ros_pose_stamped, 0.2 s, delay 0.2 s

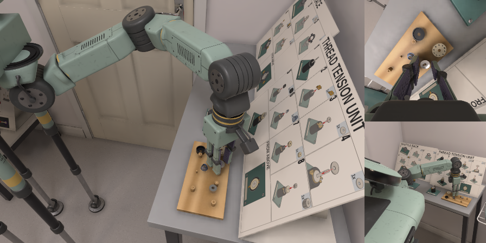R 740 -231 39, 0 0 -100, 88 47 0, 29. Camera 642 -589 529, 1 71 -70, 100 -4 -2
pose: {position: {x: 0.7399, y: -0.2315, z: 0.0387}, orientation: {x: -0.514, y: -0.858, z: 0.000, w: 0.001}}
gripper: {position: 0.0289}

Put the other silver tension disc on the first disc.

pose: {position: {x: 0.7398, y: -0.2315, z: 0.0367}, orientation: {x: -0.512, y: -0.859, z: 0.000, w: 0.001}}
gripper: {position: 0.0159}
